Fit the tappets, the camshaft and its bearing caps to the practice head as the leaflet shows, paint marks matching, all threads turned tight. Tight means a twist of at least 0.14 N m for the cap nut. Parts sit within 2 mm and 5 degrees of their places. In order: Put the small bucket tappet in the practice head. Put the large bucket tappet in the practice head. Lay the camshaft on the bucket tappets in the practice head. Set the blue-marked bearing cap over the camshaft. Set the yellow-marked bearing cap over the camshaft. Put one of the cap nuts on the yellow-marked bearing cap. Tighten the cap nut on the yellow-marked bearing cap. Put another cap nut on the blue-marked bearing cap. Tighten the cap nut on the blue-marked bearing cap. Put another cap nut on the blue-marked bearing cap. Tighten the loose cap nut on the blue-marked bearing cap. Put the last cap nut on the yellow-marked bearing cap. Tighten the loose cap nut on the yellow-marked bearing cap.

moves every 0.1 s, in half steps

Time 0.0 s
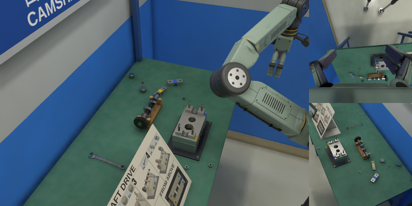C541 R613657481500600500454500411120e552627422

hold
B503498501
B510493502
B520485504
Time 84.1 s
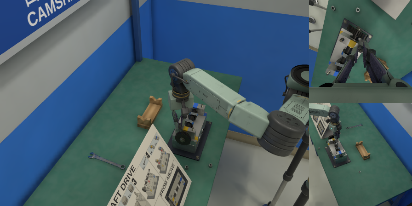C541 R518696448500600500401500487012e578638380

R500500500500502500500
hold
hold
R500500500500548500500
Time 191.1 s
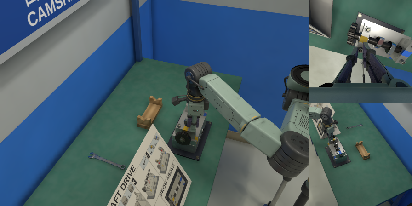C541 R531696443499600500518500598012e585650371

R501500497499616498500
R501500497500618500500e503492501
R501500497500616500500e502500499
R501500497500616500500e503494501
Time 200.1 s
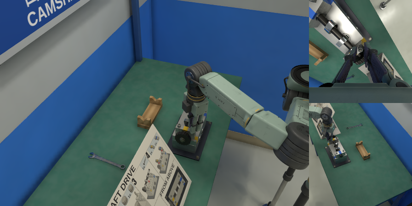C541 R531696442500600500555500417019e588640372

R500500500500382500500e506488501
R500500500502382499500e502500499
R500498500500382500500e502500499
R500500500500386500500e500500500
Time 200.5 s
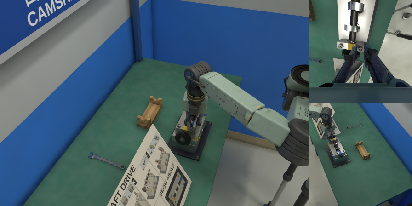C541 R531696442500600500599500487019e589639373

R500500500500384500500e500500500
R500500500500384500500e502500499
R500500500500386500500e500500500
R500500500500386500500e500498500
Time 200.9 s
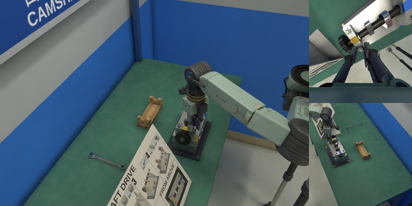C541 R531696442500600500575500566019e589639373

R500500500500382500500e500498500
R500500500500384500500e502500499
R500500500500384500500e502500499
R500500500500384500500e500500500
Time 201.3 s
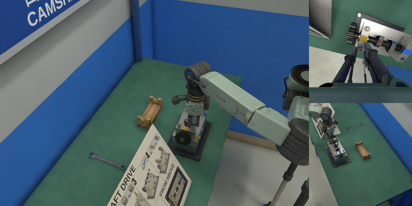C541 R531696442500600500499500600019e589638373

R500500500500386500500e500500500
R500500500500382500500e500500500
R500502500500384500500e502500499
R500502500500384500500e500500500
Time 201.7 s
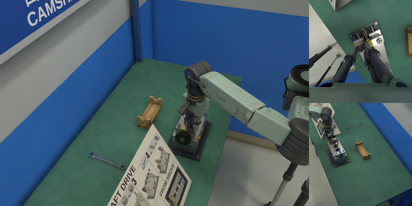C541 R531696442500600500425500566019e589638373

R500502500502386499500e500500500
R500502500502404499500
R502504499500422500481e508482504
R502502499500454500500
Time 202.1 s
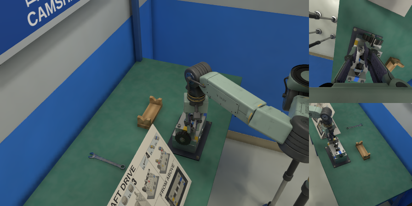C541 R532696442500600500400500500019e590636373

R500500500500482500500
R500500500499498498500
hold
R500500500500502500500
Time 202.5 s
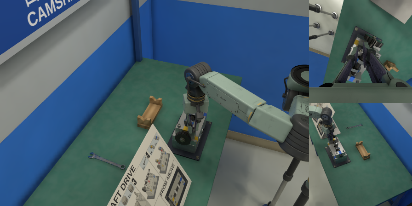C541 R531696442500600500400500493012e590635374

hold
hold
R500500500500550500500
R502500499500598500500
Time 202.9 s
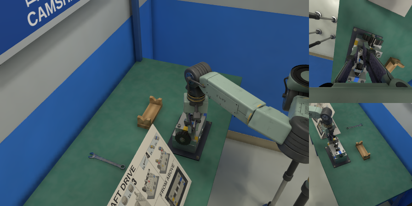C541 R531696442500600500401500517012e590637373

R502500499500618500500
R502500499500620500500
R502500499500620500500
R502500499500620500500e484550494
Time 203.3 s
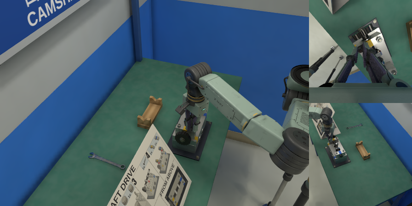C541 R531696442500600500450500587012e587646371

R502500499500620500500e493524497
R502500499500620500500e497510499
R502500499500620500500e500500500
R502500499500620500500e501494502
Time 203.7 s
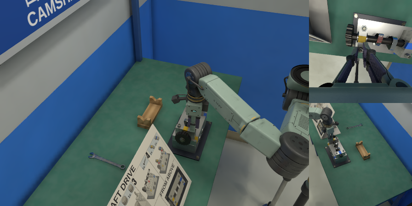C541 R531696443500600500534500594012e585650371

R502500499500620500500
R502500499500620500500e500502500
R500500500500620500500e498502501
R500500500500622500500e501492502
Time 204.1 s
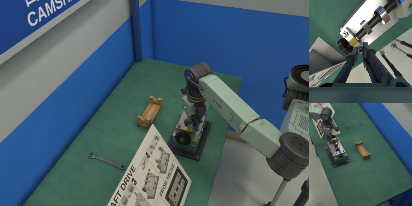C541 R531697443500600501594500533012e585650371

R500500500500620500500e498500501
R500500500498620501500e497506499
R500500500498620501500e500498500
R500500500500620500500e498500501
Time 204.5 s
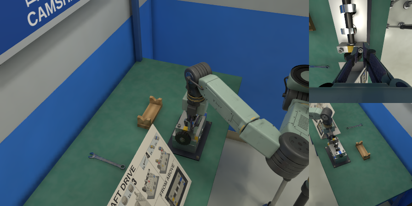C541 R531697443500600500586500449012e585650371

R500500500500622500500e503492501
R500500500500618500500
R500500500500600500500e497508499
R500500500500584500500e504490499
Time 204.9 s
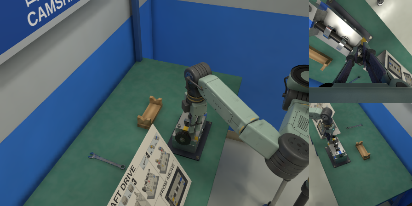C541 R531697443501600500525500403012e585651371

R500500500500568500500e506484501
R500500500500556500500
R500500500500544500500
R500500500500534500500
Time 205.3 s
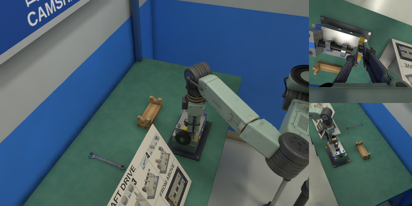C541 R531697443500600501487501401012e585651371

R500500500500520500500
hold
hold
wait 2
R500500500498500501510
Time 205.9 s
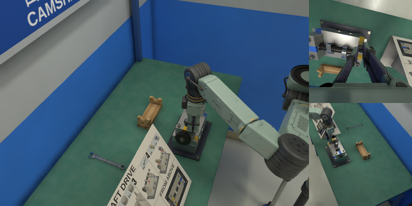C541 R531697443500600501481501402012e584652371

R500500500498500501508
hold
hold
hold
hold
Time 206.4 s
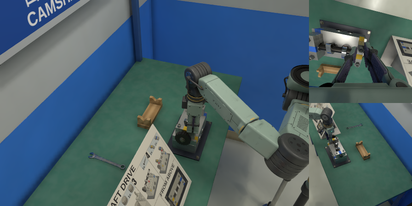C541 R531697443500600500481500402020e584651371

R502468499e507472503
R502434499500500500540e517436508
R509410496500500500540e523430509
R521408491502500499540e526446507
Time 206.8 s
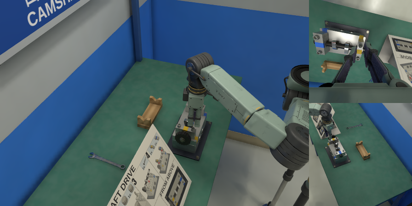C541 R532685442500600500481500402023e587641373

R543422481502500499540
R564438474500500500540
R567458475
R555472478
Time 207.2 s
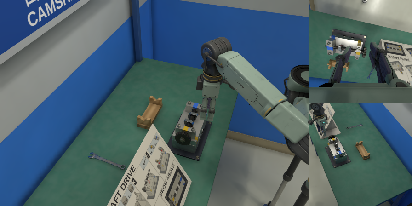C541 R544671438499600500481500402056e597637370

R533488485
hold
hold
hold
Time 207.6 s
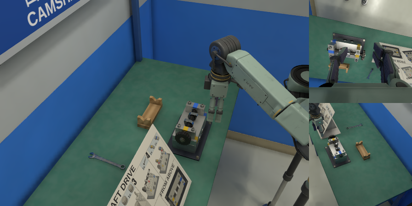C541 R548669436500600500481500402070e601637368

hold
hold
hold
hold
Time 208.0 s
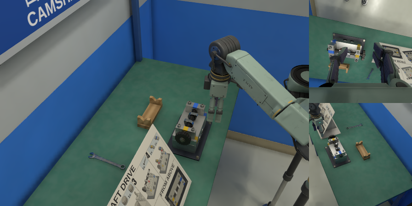C541 R548669436500600500481500402070e601637369

hold
hold
hold
